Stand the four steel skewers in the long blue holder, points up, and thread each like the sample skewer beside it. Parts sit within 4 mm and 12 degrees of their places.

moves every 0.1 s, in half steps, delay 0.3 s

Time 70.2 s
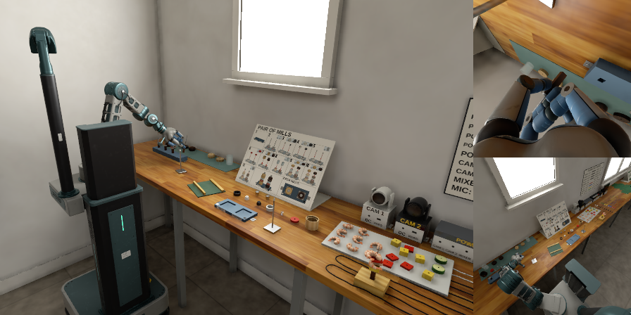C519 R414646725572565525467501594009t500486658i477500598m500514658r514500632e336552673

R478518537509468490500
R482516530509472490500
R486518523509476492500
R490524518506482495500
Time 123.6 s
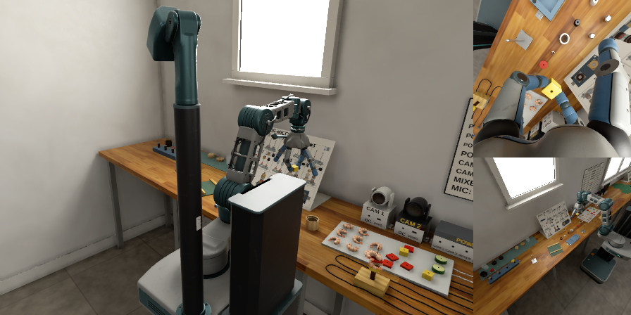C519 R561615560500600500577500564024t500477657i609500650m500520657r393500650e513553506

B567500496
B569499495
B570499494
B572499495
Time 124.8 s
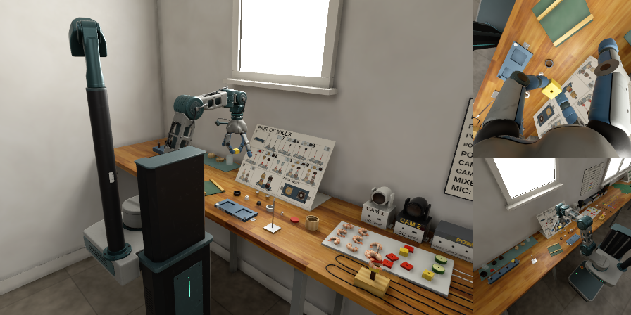C519 R494615621500600500580500561024t500477657i609500650m500520657r393500650e446553566

B576499494
B575499494
B574500495
B574500497
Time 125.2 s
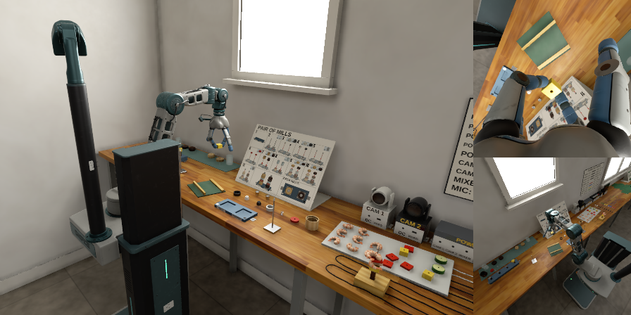C519 R472615642500600500581500559024t500477657i609500650m500520657r393500650e423553588

B573500495
B571499494
B570499494
B568500496
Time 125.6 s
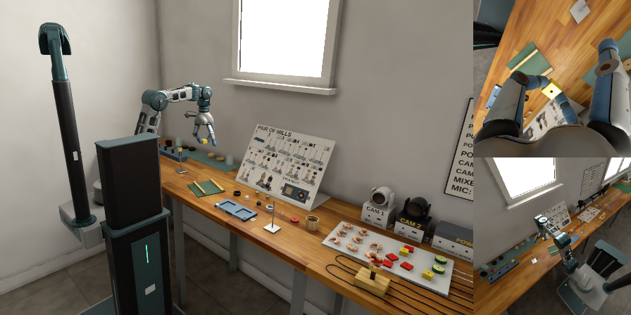C519 R452615661500600500581500558024t500477657i609500650m500520657r393500650e400553610

B566500498
B565500496
B563500495
B560500495
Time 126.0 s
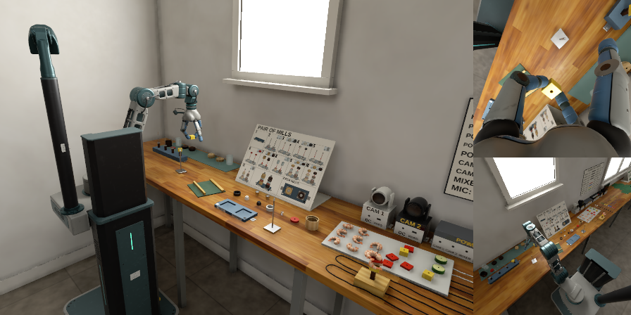C519 R433615681500600500582500557024t500477657i609500650m500520657r393500650e380553631

B558500495
B556500495
B553500496
B550500496
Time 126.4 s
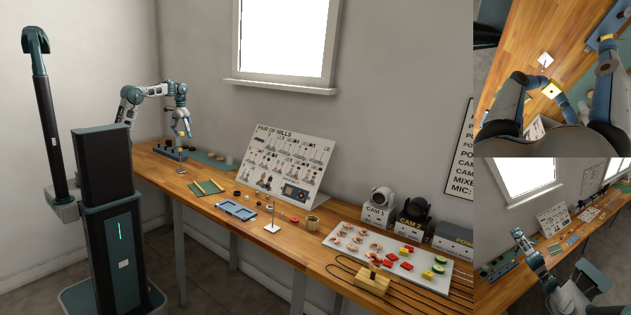C519 R416615698500600500583500556024t500477657i609500650m500520657r393500650e362553649

B547500496
B544500497
B540500497
B537500497
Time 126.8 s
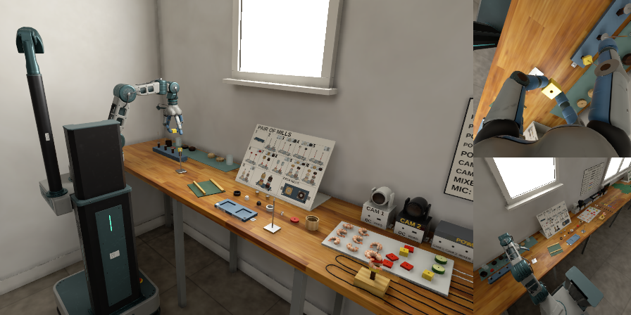C519 R400615715500600500583500555024t500477657i609500650m500520657r393500650e348553665

B534500497
B531500498
B528500498
B524500498
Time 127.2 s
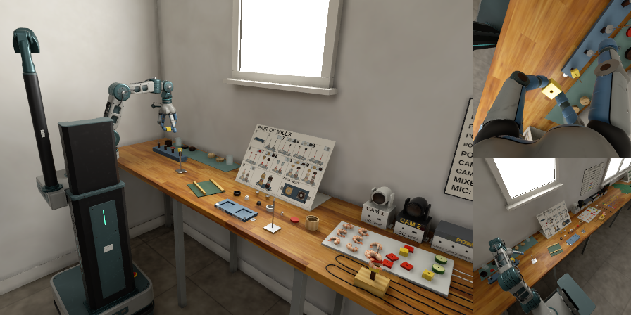C519 R391615725500600500584500555024t500477657i609500650m500520657r393500650e337553677

B520500498
B516500499
B513500500
B509500500
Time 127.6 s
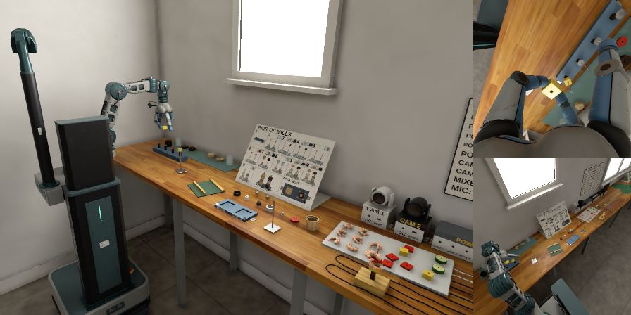C519 R384615732500600500584500554024t500477657i609500650m500520657r393500650e330553684

B505500500
hold
hold
hold
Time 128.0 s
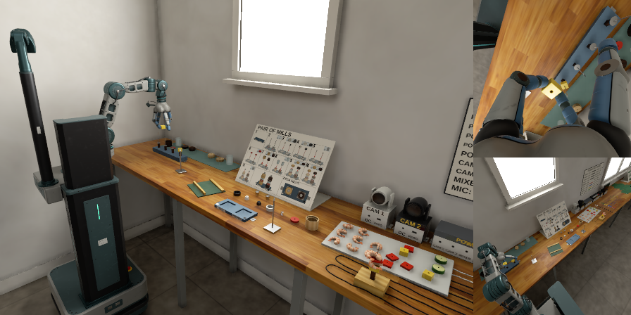C519 R382615735500600500584500554024t500477657i609500650m500520657r393500650e327553688

R502510513500508500500
R504522526500516500500
R508534542499526502500
R509540551500532500500
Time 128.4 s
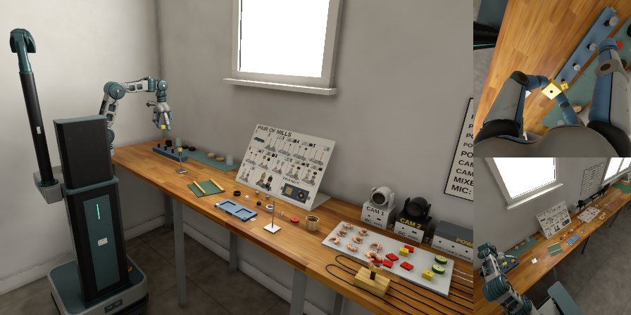C519 R382616737500600500586500551024t500477657i609500650m500520657r393500650e327553688

R511542552500534500500
R510540549500532500500
R508532540500526500500
R505526531501520498500
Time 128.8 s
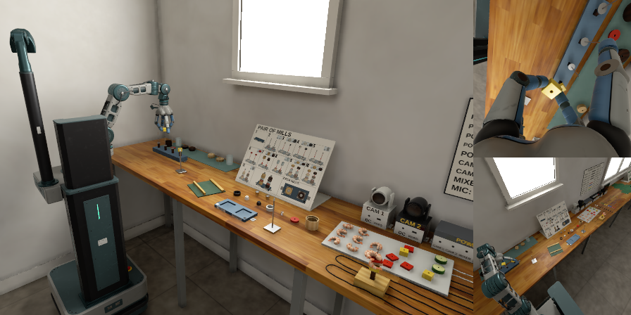C519 R384623745500600500594500533024t500477657i609500650m500520657r393500650e331558696

R502516521503512499500
R502510513503508499500
hold
R501502503
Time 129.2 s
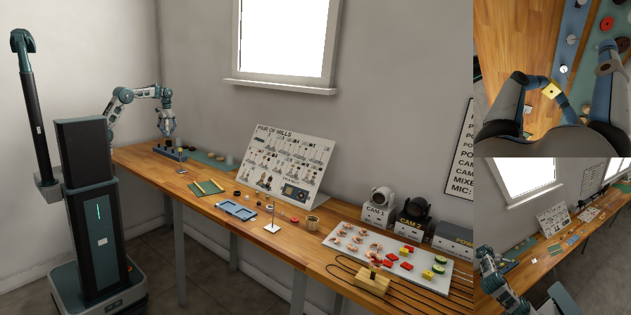C519 R385629752500600500598500518024t500477657i609500650m500520657r393500650e334562702

hold
hold
hold
R513504512
R526508525
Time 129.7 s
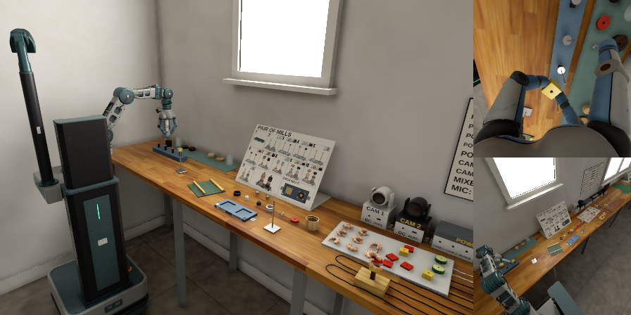C519 R385629753500600500599500516024t500477657i609500650m500520657r393500650e334562702

R529516528
R522520524
R512518514
R505520506
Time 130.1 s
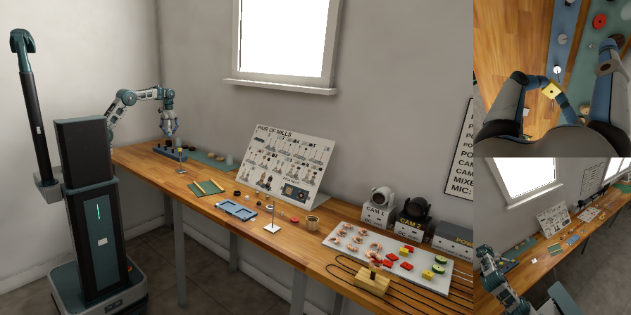C519 R389631757500600500599500516024t500477657i609500650m500520657r393500650e338567706

R502530501
R501544498
R499564497
R498574499
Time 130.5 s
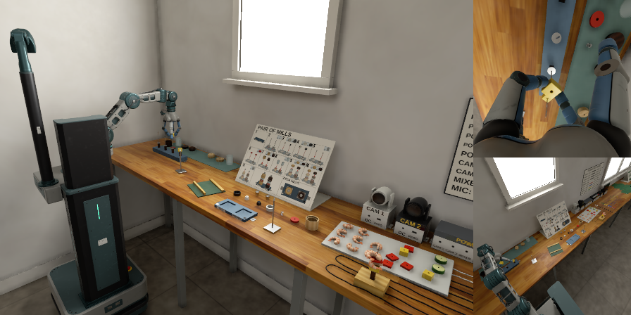C519 R391636759500600500599500517024t500477657i609500650m500520657r393500650e340570708

R498568499
R500554500
R501538498
R501524498
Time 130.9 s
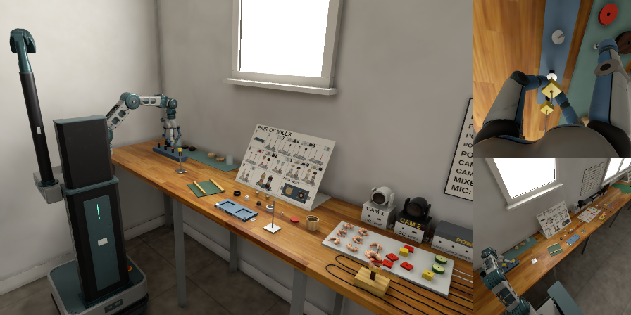C519 R391651759500600500599500517024t500477657i609500650m500520657r393500650e341571709

R500512500
hold
hold
hold
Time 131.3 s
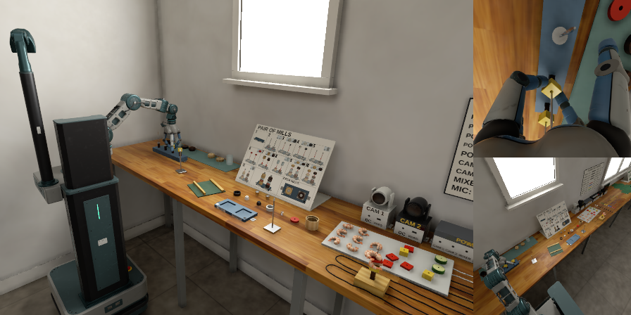C519 R391656759500600500599500516024t500477657i609500650m500520657r393500650e341572710

Rt500502500m500497499
Rt500501500m500499500
Rt500498500m500502500
Rt500496500m500504500
Rt500494500i504500497m500508500r495500497
Ri510500493m500507500r490500493
Rt500498500i512500491r488500492
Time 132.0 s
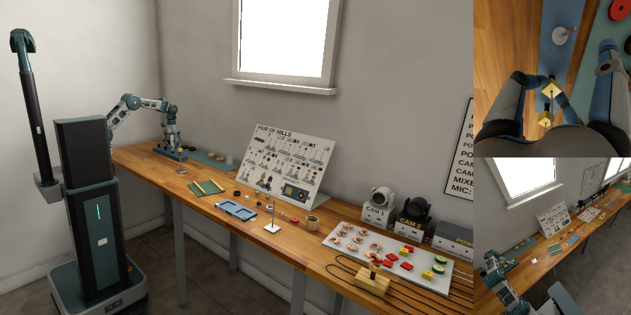C519 R391656759500600500599500517030t500474658i609500650m500523657r393500650e341572710

Ri510500492r490500492
R501488498t500501500i507500494r492500494
R501466496500498500500
R504448489500488500500r497500497
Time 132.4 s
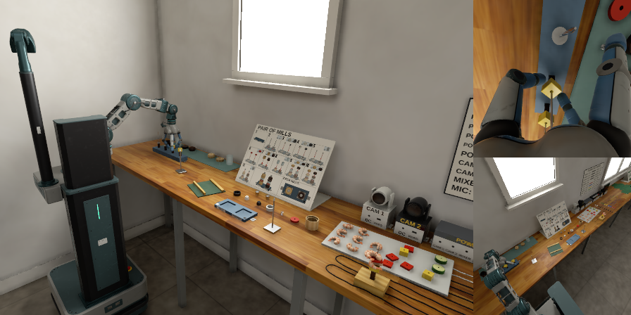C519 R391656759500600500599500517039t500471658i619500642m500528657r381500643e341572710

R505442477500476500500
R511440466500468500500i501500499
R513444460499464502500
R513448460497462501500
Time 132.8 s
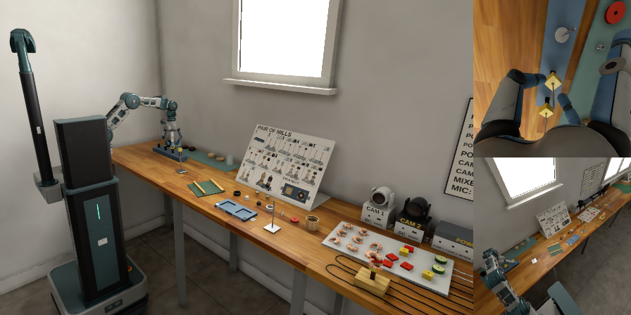C519 R392647756500600501597500525038t500472658i623500639m500529657r377500639e340569707

R512448462498462499500
R512448462500462500500
R513450460500462500500
R513452458500462500500
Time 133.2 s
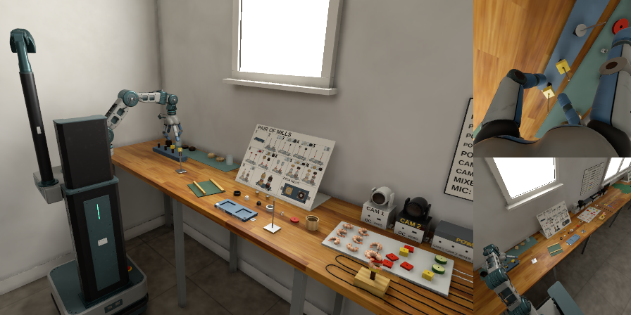C519 R395634747500600500585500553038t500472658i624500639m500529657r376500638e340564701

R513454458497462501500
R514458456497462501500e510488468
R516462457500462500500e511488466
R515466452500464500500
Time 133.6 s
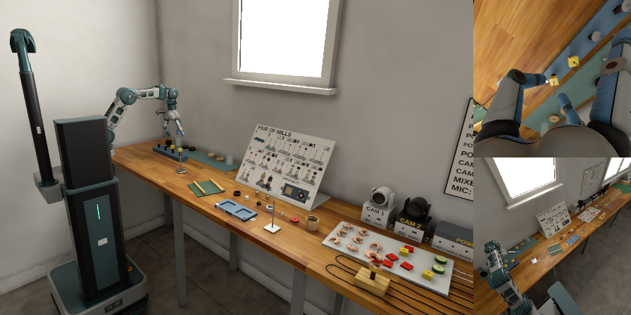C519 R397625740500600500569500572038t500472658i624500639m500529657r376500638e340561695

R513468452500464500500
R514476454500464500500
R516482455500468500500
R513488460499472502500
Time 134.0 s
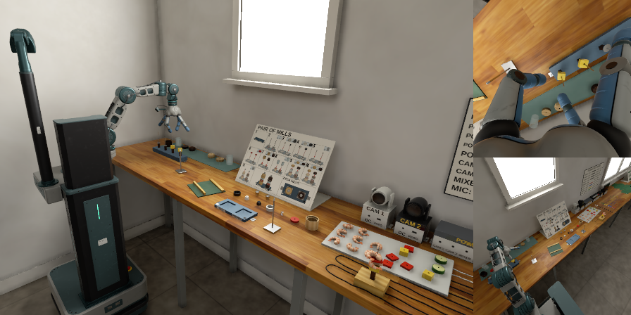C519 R400618730500600500547500588038t500472658i624500639m500529657r376500638e342558687

R510492468499478502500
R508496475500484500500
R506498481500490500500
R504500489
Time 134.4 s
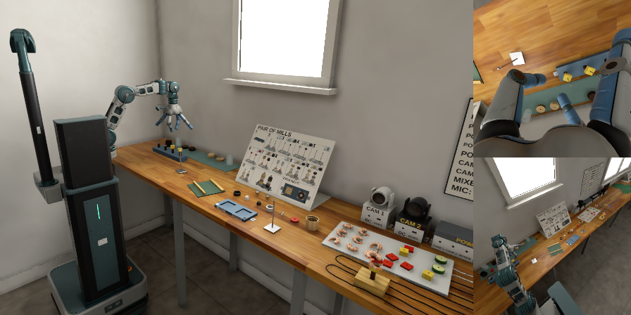C519 R403615722500600500528500596038t500472658i624500639m500529657r376500638e343557682

R501500496
hold
hold
hold
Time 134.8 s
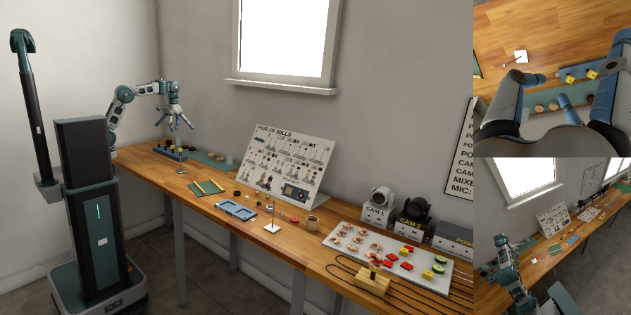C519 R404615719500600500523500597038t500472658i624500639m500529657r376500638e343557680

hold
B498500500
B495500500
B491500500
B487500500
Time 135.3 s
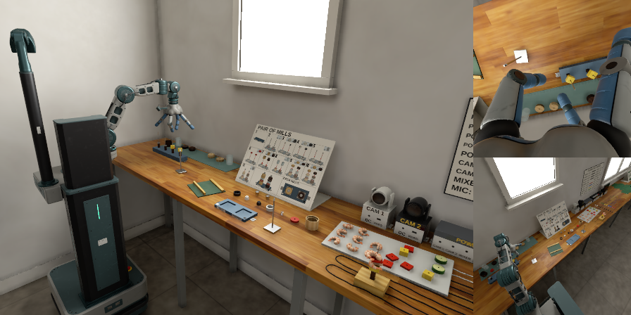C519 R404615719500600500523500597038t500472658i624500639m500529657r376500638e344557680

B483500501
B479500501
B475500502
B471500502
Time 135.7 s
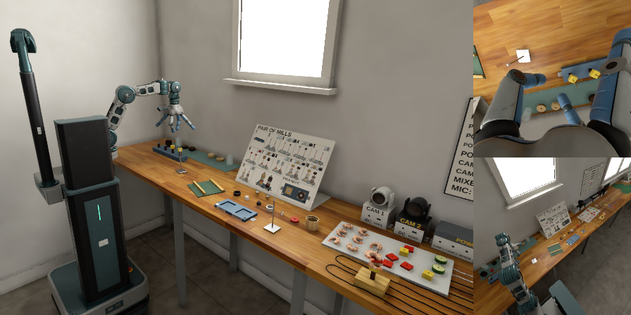C519 R407615716500600500523500597038t500472658i624500639m500529657r376500638e347557676

B468500502
B464500502
B461500502
B457500502
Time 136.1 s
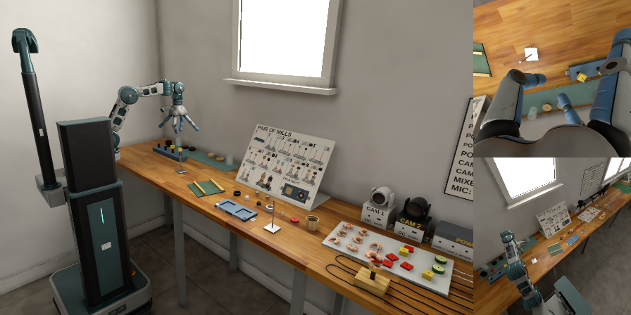C519 R415615707500600500523500597038t500472658i624500639m500529657r376500638e355557668

B454500502
B451500503
B449500503
B446500503
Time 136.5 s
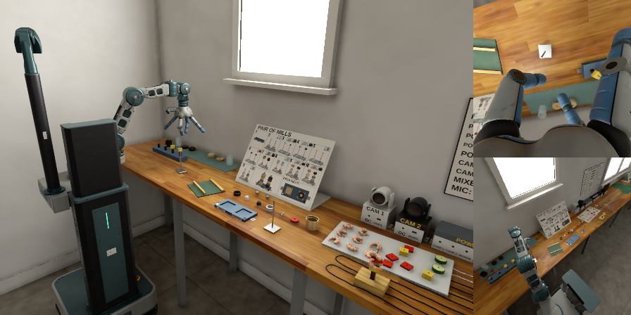C519 R426615696500600500522500597038t500472658i624500639m500529657r376500638e368557654

B443500503
B440500503
B438500504
B435500504
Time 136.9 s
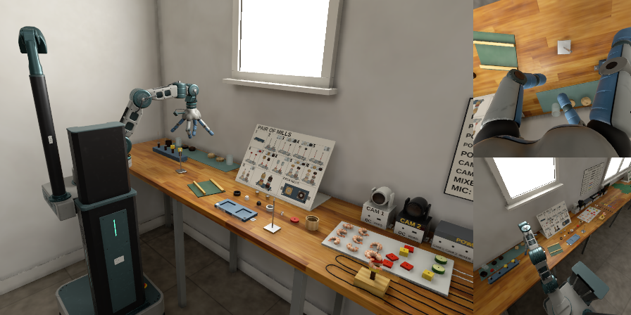C519 R443615678500600500522500598038t500472658i624500639m500529657r376500638e383557638

B433500504
B432500503
B431499504
B429499504
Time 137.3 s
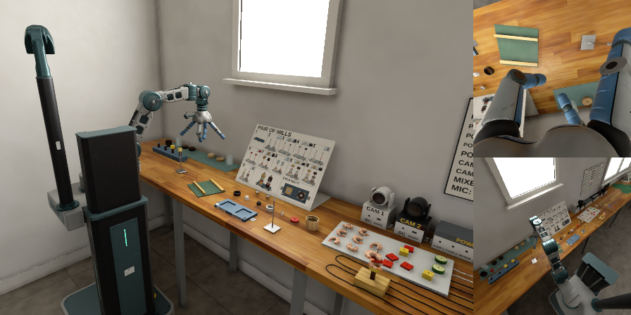C519 R461615659500600500521500598038t500472658i624500639m500529657r376500638e402557618

B427500502
B426500501
B425500503
B425500504
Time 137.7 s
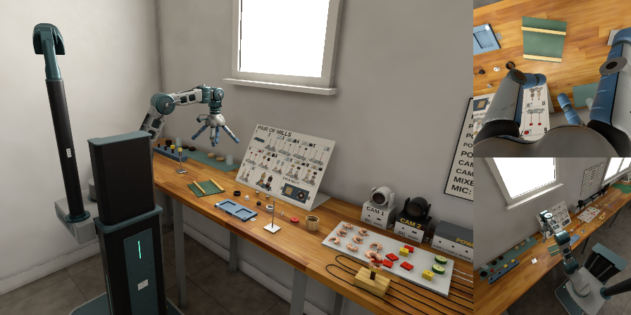C519 R482615638500600500519500598038t500472658i624500639m500529657r376500638e423557597

B425500504
B424499505
B423499505
B424500503
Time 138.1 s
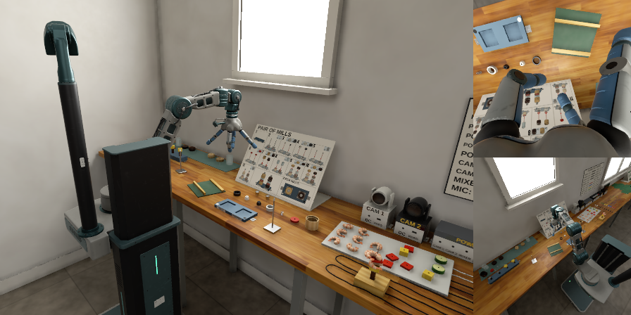C519 R502615618500600500519500598038t500472658i624500639m500529657r376500638e446557574

B425500501
B425500503
B425500504
B427499504
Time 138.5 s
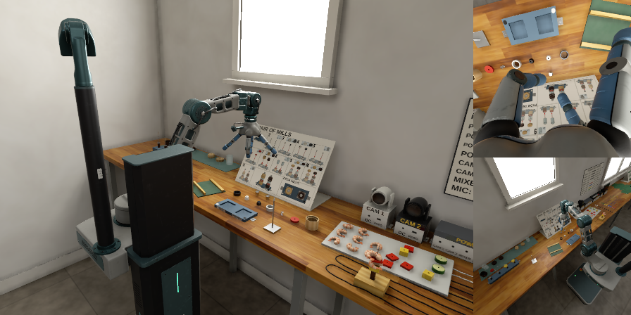C519 R524615596500600500518500598038t500472658i624500639m500529657r376500638e469557551

B428499504
B429500503
B430500502
B432500503
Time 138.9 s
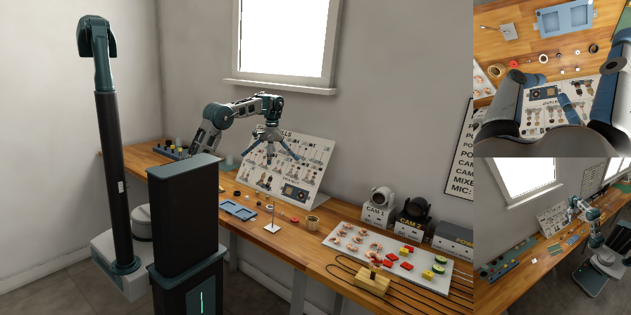C519 R549615573500600500516500599038t500472658i624500639m500529657r376500638e492557530

B435500504
B437500503
B438500504
B441500503
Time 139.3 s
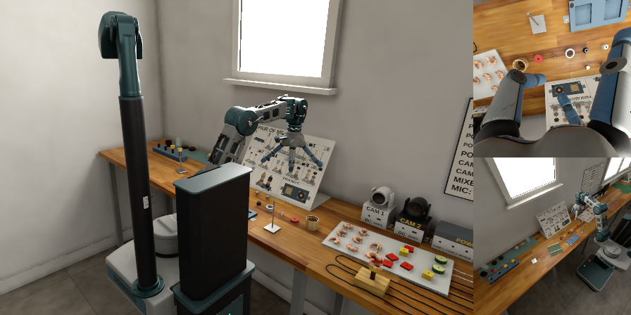C519 R568615556500600500515500599038t500472658i624500639m500529657r376500638e513557510

B444500503
B446500503
B449499503
B452500503
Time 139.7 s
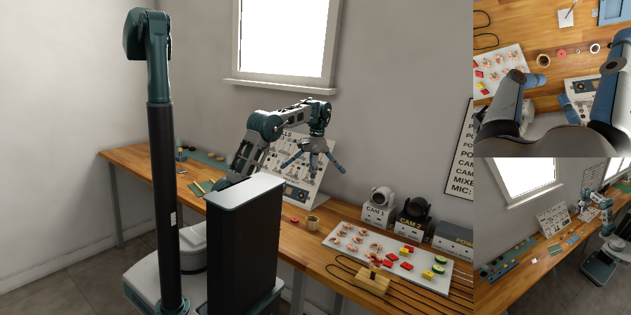C519 R588615537500600500515500599038t500472658i624500639m500529657r376500638e532557493

B455500501
B459500501
B462500502
B465500501
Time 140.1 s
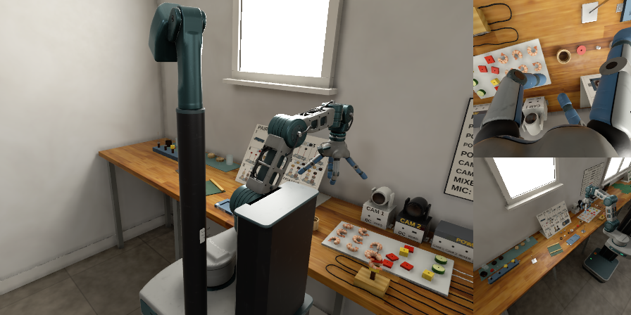C519 R603615523500600500514500599038t500472658i624500639m500529657r376500638e547557479

B469500501
B473500502
B476500502
B480500501
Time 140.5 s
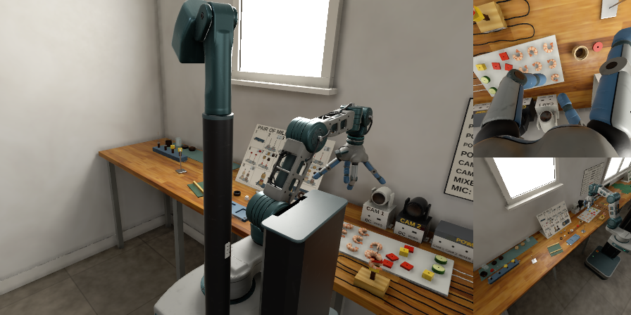C519 R614615515500600500513500599038t500472658i624500639m500529657r376500638e559557469

B484500501
B488500500
B492500500
B496500500
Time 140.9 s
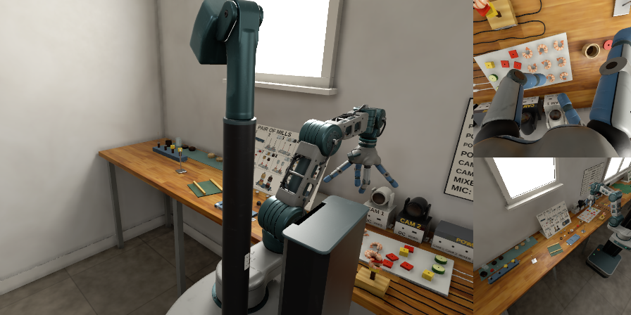C519 R621615508500600500513500599038t500472658i624500639m500529657r376500638e565557463

hold
hold
hold
hold
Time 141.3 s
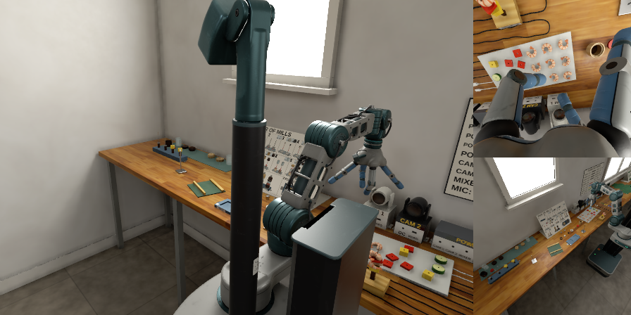C519 R623615507500600500513500599038t500472658i624500639m500529657r376500638e567557462

R508510496500492500500
R518520491500484500500
R528534484500476500500
R535542482500470500500
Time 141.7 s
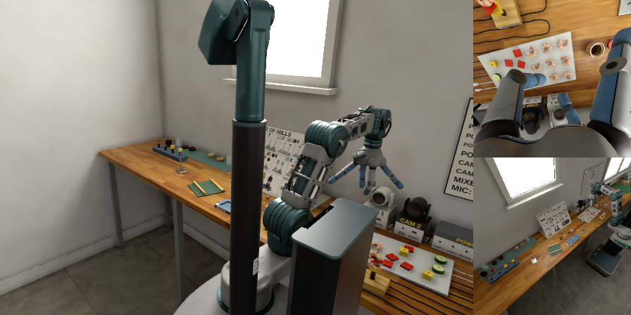C519 R623615507500600500511500599038t500472658i624500638m500529657r376500638e567557462

R540546481500466500500
R542548480501464498500
R541550477501464498500
R541550477500464500500
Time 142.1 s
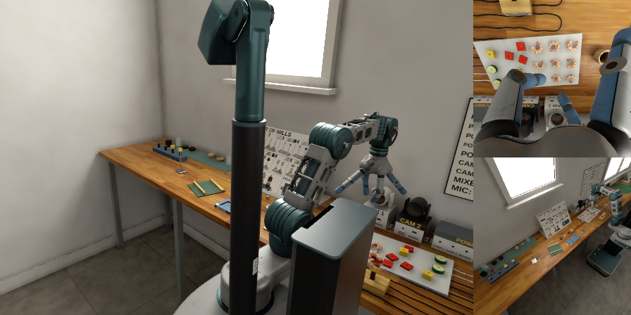C519 R631625502499600500487500599038t500472658i624500638m500529657r376500638e572559461

R542548480500464500500
R542548480501462498500
R540548479501464498500
R541548477501464498500
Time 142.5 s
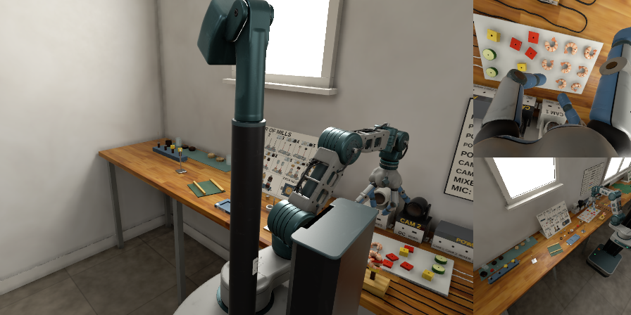C519 R640635498499600500461499592038t500472658i624500638m500529657r376500638e579562460

R543548478501464498500
R540550479501464498500
R540548479500464500500
R540546479500466500500
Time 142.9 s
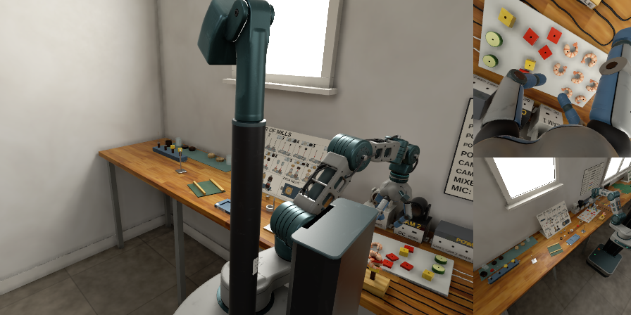C519 R648646493499600500438500578038t500472658i624500638m500529657r376500638e586567458

R538544480501468498500
R533538483501472498500
R525530487501478498500
R519524491501482498500
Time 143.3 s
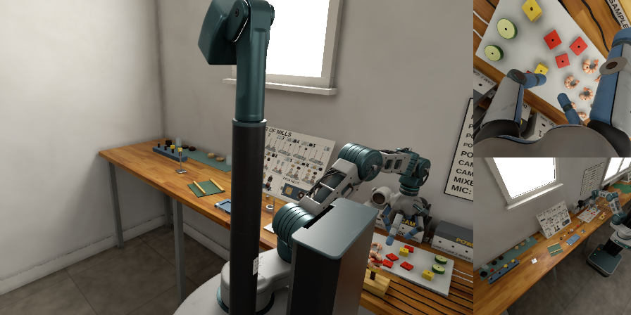C519 R656655489499600500421499561038t500472658i624500638m500529657r376500638e593574457

R513516493501488498500
R510510495500494500500
R505504497500496500500
hold
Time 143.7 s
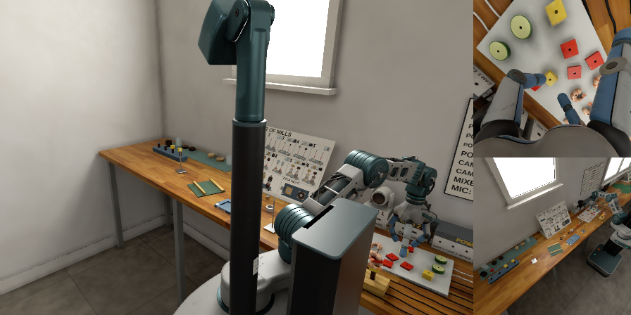C519 R660660487500600500414500552038t500472658i624500638m500529657r376500638e597578456

hold
hold
hold
R500518500
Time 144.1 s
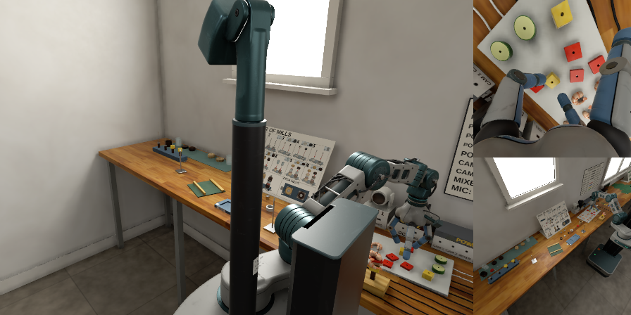C519 R661660487500600500413500550038t500472658i624500638m500529657r376500638e597579456

R499534502
R499540502500502500500
R499536502
R500528500
R500520500501500498500
